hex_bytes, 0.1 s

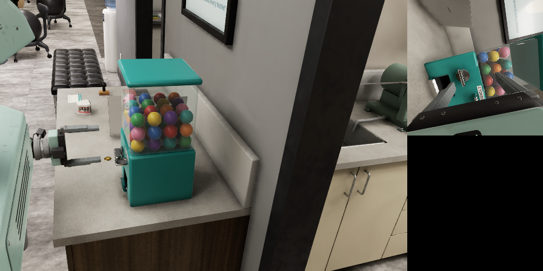R -312 628 1072, 95 0 32, 0 -100 0, 110. Base. Camera 810, 4 47 88, 100 -8 0

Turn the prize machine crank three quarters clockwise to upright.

8027A5801800800800000800800800
